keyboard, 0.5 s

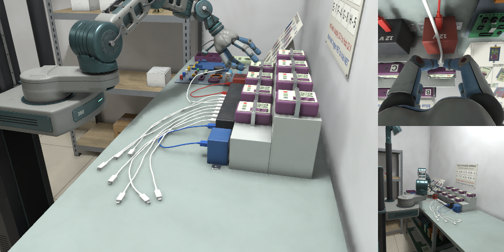R 214 351 1288, 63 76 -17, 71 -47 53, 82, tips 0 -17 157, 18 0 157, 0 83 157, -87 0 157. Base. Camera 1276, 0 44 90, 100 1 0

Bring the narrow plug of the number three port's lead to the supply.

> d6 r1 s2 x15
